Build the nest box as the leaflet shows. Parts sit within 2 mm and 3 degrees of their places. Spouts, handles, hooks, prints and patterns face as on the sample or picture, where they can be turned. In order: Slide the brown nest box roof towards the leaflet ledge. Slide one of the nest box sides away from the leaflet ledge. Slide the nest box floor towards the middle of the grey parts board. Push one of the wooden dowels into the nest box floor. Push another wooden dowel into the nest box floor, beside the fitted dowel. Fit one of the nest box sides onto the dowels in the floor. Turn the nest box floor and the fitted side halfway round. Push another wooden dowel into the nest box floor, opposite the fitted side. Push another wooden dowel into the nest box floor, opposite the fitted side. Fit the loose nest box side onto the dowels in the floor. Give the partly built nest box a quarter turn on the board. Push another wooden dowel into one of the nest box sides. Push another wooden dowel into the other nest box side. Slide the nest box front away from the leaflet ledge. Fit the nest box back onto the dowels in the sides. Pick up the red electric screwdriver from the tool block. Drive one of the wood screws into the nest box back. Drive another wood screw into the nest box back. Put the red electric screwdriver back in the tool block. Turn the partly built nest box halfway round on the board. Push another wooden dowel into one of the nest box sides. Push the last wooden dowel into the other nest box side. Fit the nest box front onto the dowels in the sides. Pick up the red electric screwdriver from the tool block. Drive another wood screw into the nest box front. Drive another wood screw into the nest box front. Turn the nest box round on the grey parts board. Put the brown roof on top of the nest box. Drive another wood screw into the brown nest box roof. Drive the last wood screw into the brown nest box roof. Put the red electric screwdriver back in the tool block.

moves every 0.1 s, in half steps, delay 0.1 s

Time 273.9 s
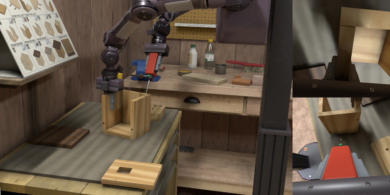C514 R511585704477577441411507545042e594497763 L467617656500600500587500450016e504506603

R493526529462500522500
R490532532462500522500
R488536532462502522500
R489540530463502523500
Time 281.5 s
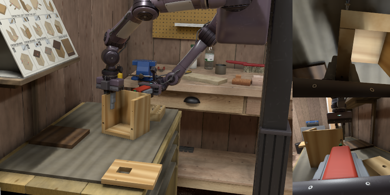C514 R497612707450499414414498550042e584545741 L467616656499600498587500451016e505507604

R488496465
R488496465
R488494465
R488494465
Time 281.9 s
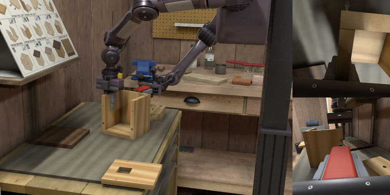C514 R496612706450499414414498550042e584546741 L467616656499600498587500451016e505507604

R488496465
R488496465
hold
R488494465
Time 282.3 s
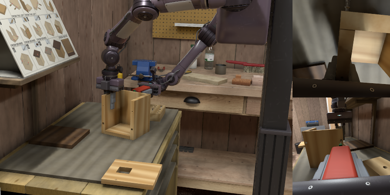C514 R496612706450499414414498550042e583546741 L467617656499600498587500451016e505507604

R488494465
hold
R488496465
R488496465
